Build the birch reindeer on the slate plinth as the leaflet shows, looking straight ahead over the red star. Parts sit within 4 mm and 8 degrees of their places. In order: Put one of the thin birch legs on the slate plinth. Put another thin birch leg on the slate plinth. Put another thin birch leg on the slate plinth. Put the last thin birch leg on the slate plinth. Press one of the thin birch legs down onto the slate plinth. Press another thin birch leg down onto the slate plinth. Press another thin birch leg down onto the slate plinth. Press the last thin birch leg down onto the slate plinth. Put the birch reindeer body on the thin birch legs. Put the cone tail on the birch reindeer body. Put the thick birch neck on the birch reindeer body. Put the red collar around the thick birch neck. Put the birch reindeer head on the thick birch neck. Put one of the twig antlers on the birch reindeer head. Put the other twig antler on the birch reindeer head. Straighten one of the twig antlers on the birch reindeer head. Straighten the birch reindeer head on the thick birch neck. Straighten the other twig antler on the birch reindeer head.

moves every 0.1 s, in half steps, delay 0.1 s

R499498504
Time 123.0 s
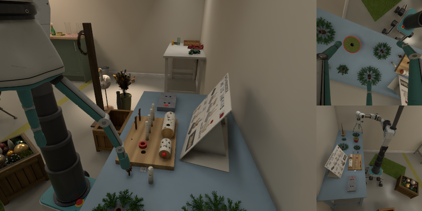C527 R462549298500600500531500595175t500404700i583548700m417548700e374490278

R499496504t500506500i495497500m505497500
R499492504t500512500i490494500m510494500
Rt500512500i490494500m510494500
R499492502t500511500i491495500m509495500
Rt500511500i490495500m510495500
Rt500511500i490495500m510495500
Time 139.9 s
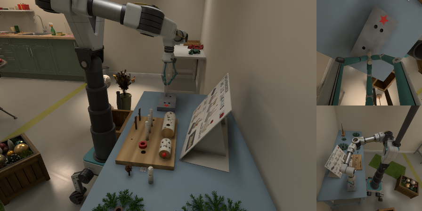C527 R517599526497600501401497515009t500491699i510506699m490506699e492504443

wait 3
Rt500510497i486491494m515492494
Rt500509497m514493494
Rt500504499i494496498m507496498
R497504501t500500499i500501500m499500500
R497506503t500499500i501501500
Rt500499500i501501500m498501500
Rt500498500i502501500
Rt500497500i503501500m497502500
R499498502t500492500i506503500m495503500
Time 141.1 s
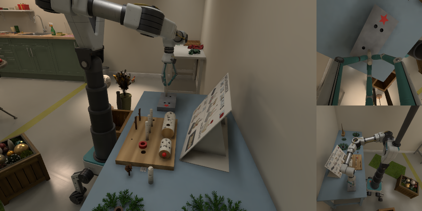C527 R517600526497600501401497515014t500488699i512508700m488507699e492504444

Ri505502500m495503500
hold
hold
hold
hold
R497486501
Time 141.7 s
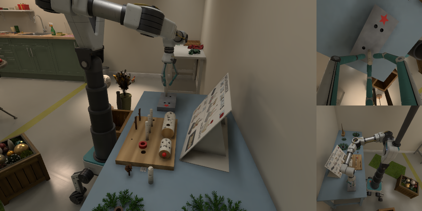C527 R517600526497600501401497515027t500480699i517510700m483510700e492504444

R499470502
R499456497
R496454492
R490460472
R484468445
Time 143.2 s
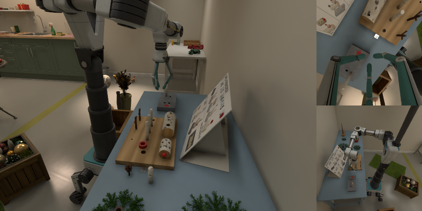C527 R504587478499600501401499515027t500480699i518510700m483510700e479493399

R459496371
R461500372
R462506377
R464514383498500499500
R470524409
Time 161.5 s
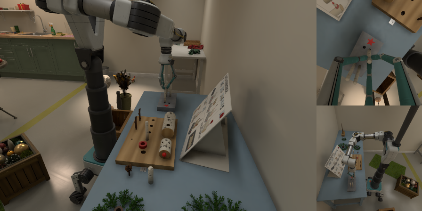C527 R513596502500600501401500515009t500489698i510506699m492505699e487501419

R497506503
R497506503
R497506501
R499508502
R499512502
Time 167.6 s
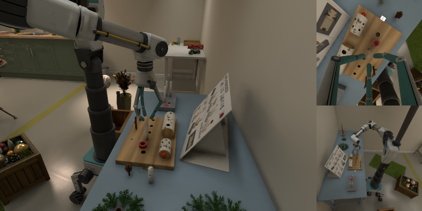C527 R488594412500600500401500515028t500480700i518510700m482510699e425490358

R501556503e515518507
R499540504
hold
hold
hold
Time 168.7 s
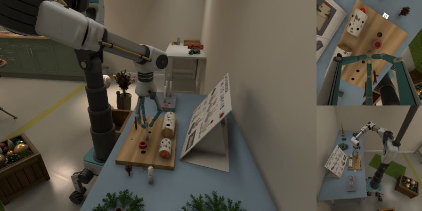C527 R489604412500600499401500515017t500485700i513507700m486508700e428493360

Rt500505500i495497500m505497500
Rt500502500i497498499m503498499
Rt500505498i492496497m508495497
Rt500509496i487493494m513492494
Rt500511495i485492493m515491493
R499488502
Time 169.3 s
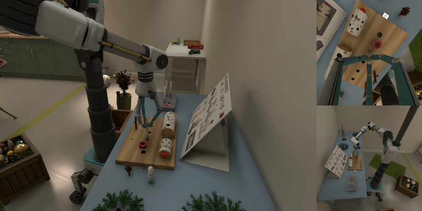C527 R489604412500600499401500515010t500489699i509505700m490506700e428493360

R499472502i487492494
R500458506m514492494
R503456516
R511460539
R522466570
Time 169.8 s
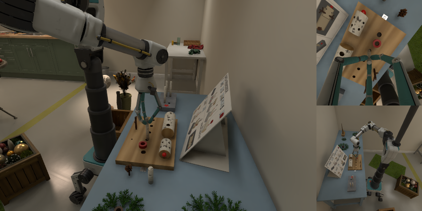C527 R489599413500600499401500515009t500489699i509505699m490506699e427491359

R534470599
R541474620e601500545
R544478632
R546482639
R546484639
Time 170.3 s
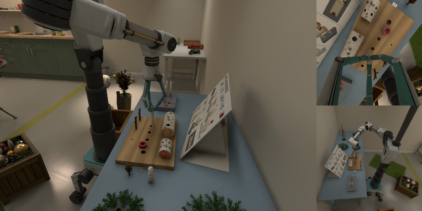C527 R495593431500600499401500515009t500489699i509505699m490506699e444491366

R546486639
R546486639
R546486639e596508594
R545486640503500499500e590508600
R546488639e582506604
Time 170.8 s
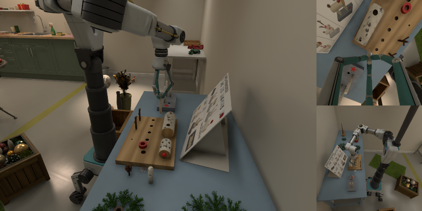C527 R505590460500600499401500515009t500489699i509505699m490506699e467494384

R546492639
R544496638
R542504631
R539514622
R531524594
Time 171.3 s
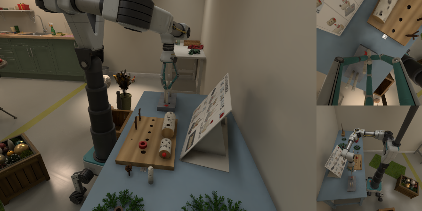C527 R515589488500600500401500515009t500489699i509505699m490506699e483496408

R520534563t500510497i486493494m514491494
R509532532
R502522513
hold
hold
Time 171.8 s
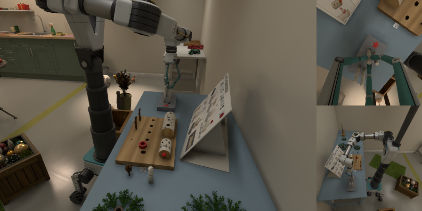C527 R520595501500600500401500515009t500489699i509505699m490506700e488501420

hold
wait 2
R498500499501500503500
R499504497505500504500
R499506497
R500508500
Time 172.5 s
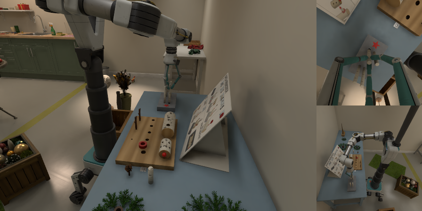C527 R520596500499600501401499515009t500489699i509505699m490506700e487502420

R499506502
R499504502
R499504502
R499508502
R499514502
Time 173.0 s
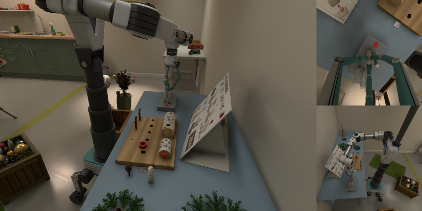C527 R520597500498600503401498515009t500489699i509505699m490506700e487503419

R497516503
R497512503
R497508501
hold
hold
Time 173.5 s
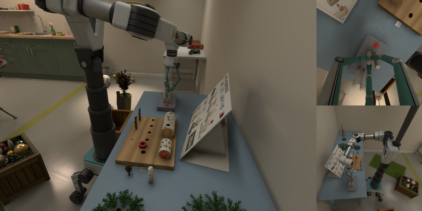C527 R520599500499600503401498515008t500489699i508505699m490505699e487504419

R499500502
hold
hold
hold
R499498502i488493496m515491494
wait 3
R497500503t500507498i491495497m510493496
R497504501t500502499i497498499m503498499
R496506501t500499500i501500500m499500500
Rt500499500i501501500m499501500
Rt500498500i502501500m499501500
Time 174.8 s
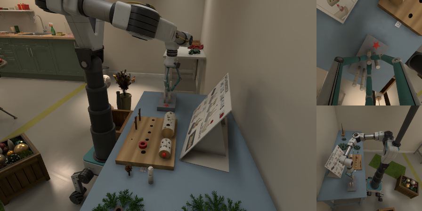C527 R520599500499600503401498515011t500488699i509505700m489506700e487504419

Rt500498500i502502500m498501500
Rt500495500i505503500m496502500
Rt500496500
hold
hold
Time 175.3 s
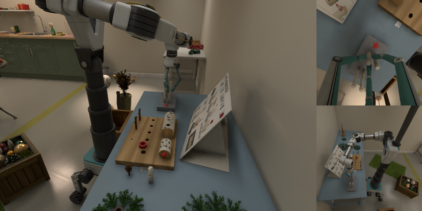C527 R520600500498600503401498515021t500483699i514508700m485508700e487504419

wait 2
R499494504
R499478504
R498460506
R498446506
R499446504
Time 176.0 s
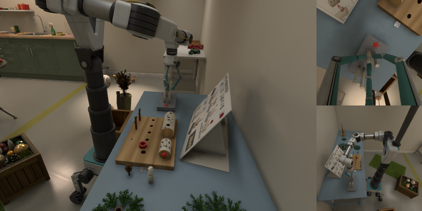C527 R519596500499600503401498515023t500482699i515509700m484509700e487503419

R501460504
hold
hold
hold
Ri499500500m501500500
R497498503496500499500t500504501i496497500m505497500
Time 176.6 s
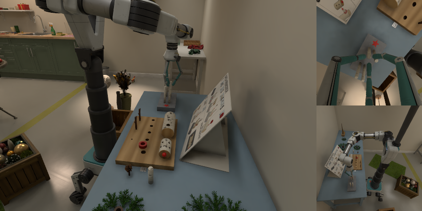C527 R520590501498600503401498515023t500482699i515509700m484509700e487499418

R497498503494500498500
R498496506t500505500i496497500m505497500
R498496506496500499500t500506500i495498500m505497500
R499502504t500506500i495498500m505497500
R499512504t500505500i495498500m505497500
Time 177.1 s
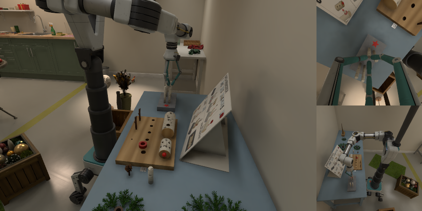C527 R520590501499600500401499515008t500489700i509505700m491505700e488498420

R497520501t500506500i496497500m505497500
R497524501t500506500i496497500m504498500
R497530497t500504499i496497499m505497498
R496538494t500506497i492494496m509495495
R496550492m509494496
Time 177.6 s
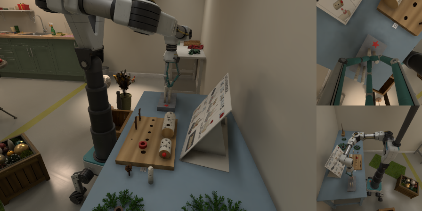C527 R519593501500600500401500515000t500495700i506504700m495503700e488500421

R497554495
R497548495
R499530497
R498516499
R499500502
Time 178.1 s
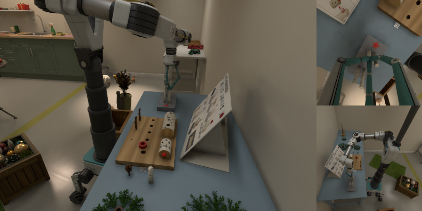C527 R519597500500600500401500515000t500494699i506504699m495503699e487502420

R499472502
R497448503
R481446508
R463464511
R457486511
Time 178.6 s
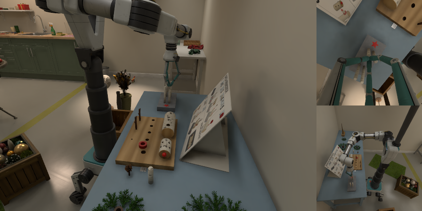C527 R518590501500600500401500515000t500494699i505503699m496502700e488499420

R470496509
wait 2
Ri494496498m507496497
Rt500505498i494497498
R495498503t500505499
R492502504
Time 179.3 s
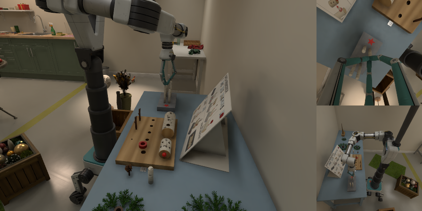C527 R514590502499600500401499515000t500494699i505503699m495502700e488499419

R492508504501500498500
R493516502t500504498m506497497
R496522501
R496526499
R499530497
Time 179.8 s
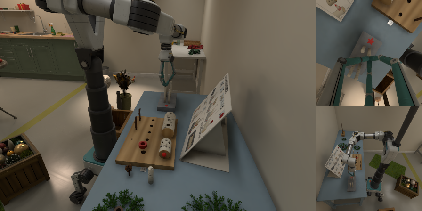C527 R513592502500600500401500515000t500494699i505503699m495503700e487500419

R497540495t500506498i492495497m508496497
R497548495t500507498m509495497
R496552494
hold
R497528497
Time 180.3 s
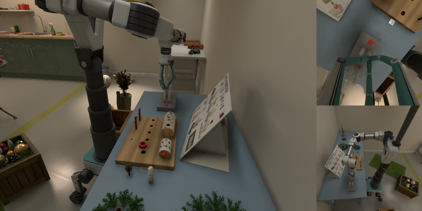C527 R512597501500600501401500515000t500494699i505504699m495503699e487503419

R500514500
R501494503
R501466504
R504444514
R517446545t500505498i493496497m508495497
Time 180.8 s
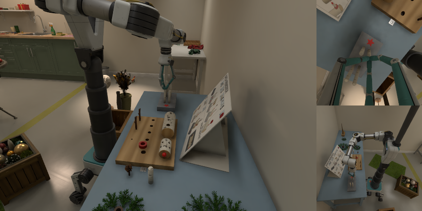C527 R513596501500600500401500515000t500495699i505503699m495503700e487502419

R530468577t500506498
R540488597
R542496598i493495497
R535498587
R528498570
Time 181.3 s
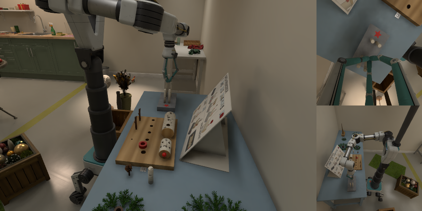C527 R519589515500600500401500515000t500495699i505503699m495503700e491500432

R520498550t500504499i494497498m507496498
R512498533
hold
R501500509
hold
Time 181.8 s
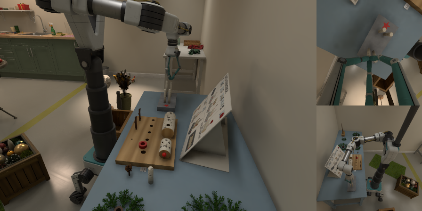C527 R523589525500600500401500515000t500494699i505503699m495503700e492500443

hold
hold
hold
Ri494496498m506497497
hold
R498498499
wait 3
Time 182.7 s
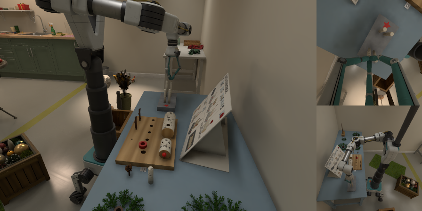C527 R523589525500600500401500515000t500494699i505503700m495503700e492501443

R500500500
R502504501
R502510501
R499516502
R497522501
R497524501
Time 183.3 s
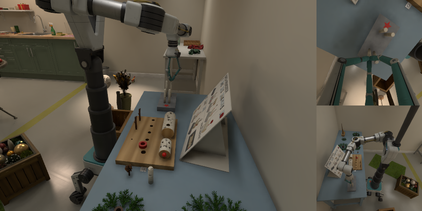C527 R524591525500600500401500515000t500494699i505503700m495503700e492501443

R496530499
R496538499t500506498i493495497m508495497
R495548496i492495497m509495497
R497550497
R497540497
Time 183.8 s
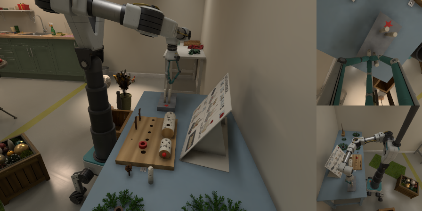C527 R523597525500600501401500515000t500494699i505503700m495503699e492504443

R499532497497500501500
R500518500
R501502503
R501474503
R497450503
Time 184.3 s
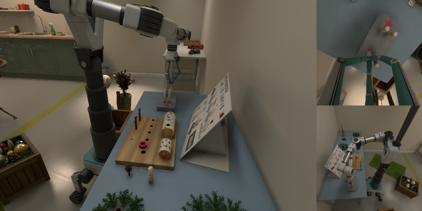C527 R523597525500600500401500515000t500494699i505503699m495503700e492505444

R481448507
R462466509t500506498
R457486509
R463496509
R479506506
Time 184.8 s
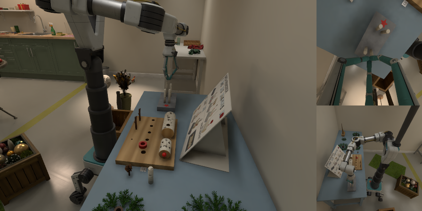C527 R519590526500600500401500515000t500495699i505503700m495503700e492501443

R488514505
R496522501t500505499i494497498m507496498
R498524499
R497530497m507496497
R497540495t500505498i495497498m507496497
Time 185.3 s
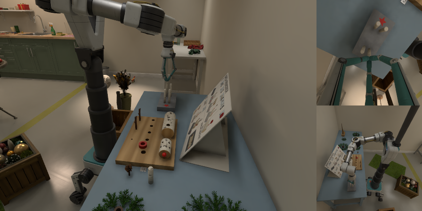C527 R517592526500600500401500515000t500494700i505502699m495503700e492502443

R497548495
R497552495t500506498i493496498m509495497
R497542497m509495497
R497532497
R501518498
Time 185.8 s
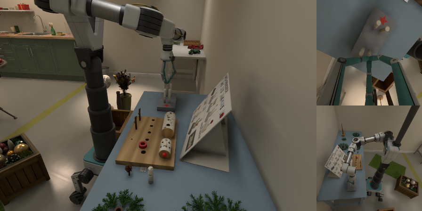C527 R516597526500600501401500515000t500494699i505502698m495502699e491505443

R502504501
R501494503
R499482504
R499464504
R497448503
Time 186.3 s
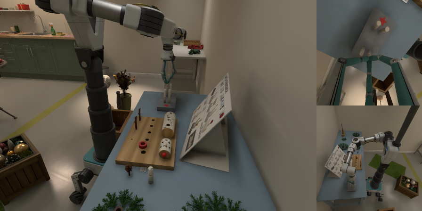C527 R516596526500600500401500515000t500494700i505503700m495503700e492504443

R497438501
R497440501
R499456502
hold
R499492502t500505498i494497498m507496497
